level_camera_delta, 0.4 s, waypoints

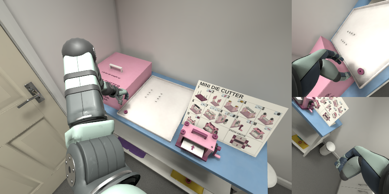R 516 513 -217, 0 100 -1, 55 1 83, 0, tips 18 37 68, 15 38 104, 5 37 62, -9 34 56. L -142 630 577, -1 100 1, -52 0 -86, 38, tips 13 -14 104, 20 -65 105, 5 -64 105, -9 -34 55. Base. Head 54 46. Camera 757, 0 72 70, 100 0 0

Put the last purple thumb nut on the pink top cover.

R500500500t501500500i499501500m500500500r500500500 L502611498500501499501t500500500i500500500m500500500r500500500 E500500
